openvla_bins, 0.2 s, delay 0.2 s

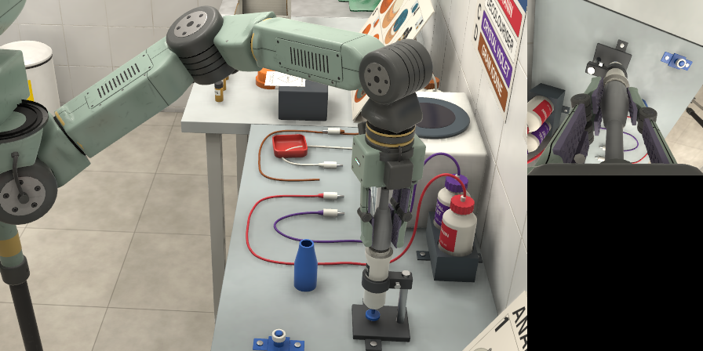R 166 78 1088, 1 85 53, -97 14 -21, 28. Base. Camera 824, 0 -85 -53

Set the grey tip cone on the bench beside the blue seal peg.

128 128 128 128 127 127 30 128 128 128
